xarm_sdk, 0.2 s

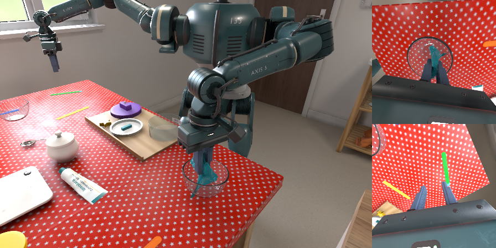R 121 -736 896, 1 0 -100, -82 -58 -1, 38. L 558 39 831, 1 0 -100, 70 -71 0, 12. Base. Camera 983 105 1196, -84 -21 -50, -25 97 0
right.set_servo_cartesian([120.7, -735.7, 896.4, -179.7, -0.6, -54.8])
right.set_gripper_position(295)
left.set_servo_cartesian([558.4, 39.1, 830.6, 179.8, -0.4, 44.7])
left.set_gripper_position(95)
base.move(0.0, 0.0, 0.0)

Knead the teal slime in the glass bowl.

right.set_servo_cartesian([120.5, -735.7, 896.6, -179.7, -0.6, -54.8])
left.set_servo_cartesian([558.5, 39.2, 868.6, 180.1, 0.0, 45.2])
left.set_gripper_position(88)
